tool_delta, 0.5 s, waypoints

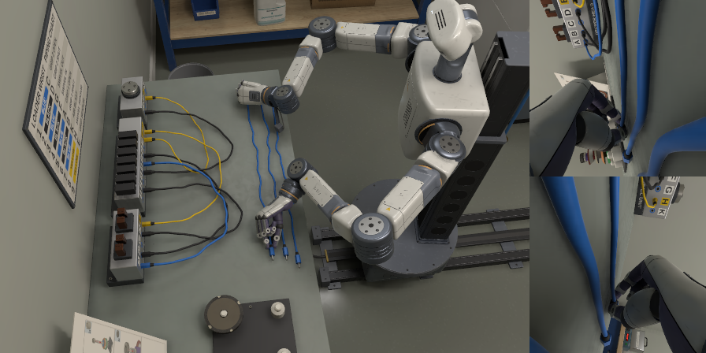R -86 1312 1266, -17 54 82, -99 -10 -14, 0, tips 13 37 124, 16 59 126, 6 44 73, -10 40 66, -22 39 59. L -4 1312 672, 6 54 -84, 99 10 13, 0, tips 12 -37 125, 16 -56 127, 6 -43 73, -10 -40 65, -21 -39 58. Base. Camera 1322, -1 82 57, 100 2 0

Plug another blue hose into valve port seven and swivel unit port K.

R502500503501501499500t502511497i502486495m500500494r500500494l501500495 L502501503499500501500t504484496i503516494m500500494r500500494l501499495 B500500500
